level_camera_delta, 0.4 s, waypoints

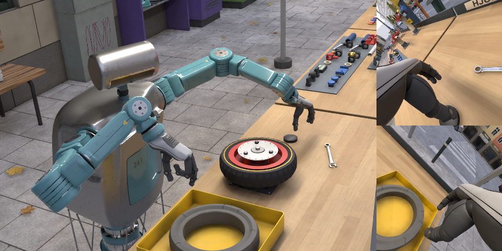R -78 748 1206, 0 100 0, 89 0 -46, 32, tips 16 15 124, 15 79 126, 6 44 74. L 382 940 1866, 1 100 -1, -77 0 -63, 73, tips 16 -3 125, 21 -91 125, 4 -92 125. Base. Camera 1020, -3 44 90, 100 8 0

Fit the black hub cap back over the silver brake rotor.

R500500500500500500499t500500500m500500498 L459511525500455501499t499501500i500499500m500500500 B500500500
